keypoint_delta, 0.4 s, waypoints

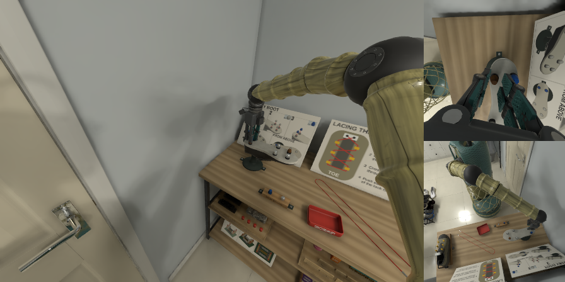R 209 476 740, 1 100 0, 83 -1 56, 25. Camera 672, 0 56 83, 100 0 0

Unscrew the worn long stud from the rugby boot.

R500518499499500501499500501
